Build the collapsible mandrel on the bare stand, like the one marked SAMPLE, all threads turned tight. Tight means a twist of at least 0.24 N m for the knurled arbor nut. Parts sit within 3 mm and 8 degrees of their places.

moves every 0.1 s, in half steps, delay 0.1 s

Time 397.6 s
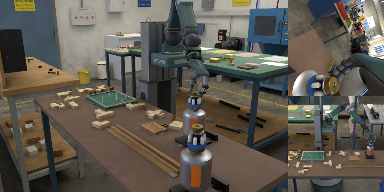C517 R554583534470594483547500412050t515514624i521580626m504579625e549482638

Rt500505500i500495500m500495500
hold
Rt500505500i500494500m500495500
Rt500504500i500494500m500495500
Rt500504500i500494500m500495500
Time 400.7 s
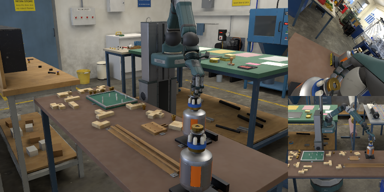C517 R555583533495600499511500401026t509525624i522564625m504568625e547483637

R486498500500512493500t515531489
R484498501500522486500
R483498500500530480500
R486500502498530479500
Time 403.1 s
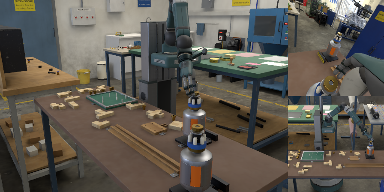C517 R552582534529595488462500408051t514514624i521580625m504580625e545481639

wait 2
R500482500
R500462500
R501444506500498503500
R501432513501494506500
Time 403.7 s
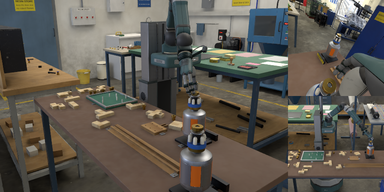C517 R552579534529595488462500408050t515514625i521579625m504580625e545479640

R501432530503488510500
R502440546504480515500
R505452555503476520500
R504462560505474521500
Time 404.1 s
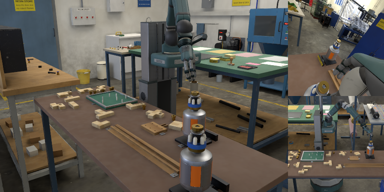C517 R552566538524597491468499405050t515514625i521579625m504580625e545471649

R504472560505472521500
R504476560505472521500
R504482552504476518500
R503488544504480515500
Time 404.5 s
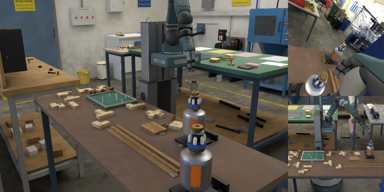C517 R552558553509600497490498401050t515514625i521579625m504580625e545464660

R502494531503486510500
R500494520503490507500
R500498510
hold
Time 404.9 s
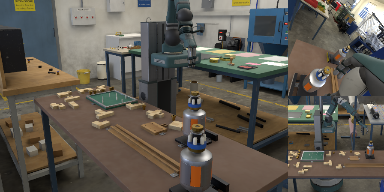C517 R552557560501600500502500400050t515514625i521579625m504580625e545461666

R500500500
hold
hold
hold
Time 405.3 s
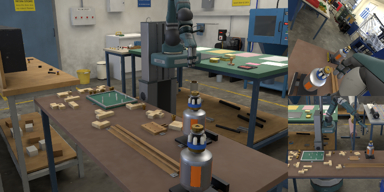C517 R552556561500600500502500400050t515514625i521579625m504580625e545461667

hold
hold
hold
hold
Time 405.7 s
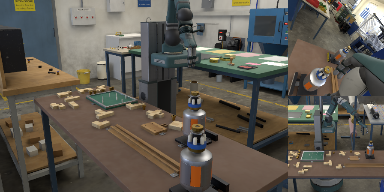C517 R552556561500600500502500400050t515514625i521579625m504580625e546461667

done
